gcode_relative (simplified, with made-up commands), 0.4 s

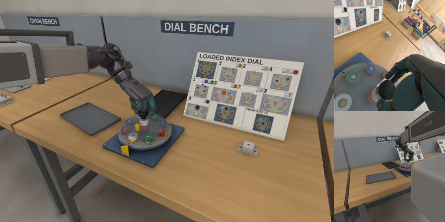R 650 -178 121, -1 1 -100, 8 -100 -1, 43, tips 15 19 122, 24 77 122, 6 77 122, -8 31 78, -18 33 69. Base. Camera 138 -590 494, 74 45 -50, 50 -86 -3

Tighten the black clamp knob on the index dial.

G91 G1 X0.0 Y0.6 Z0.5 A-0.2 B-0.2 C45.5 S43.0
M100 (little) -0.2 0.0 1.0
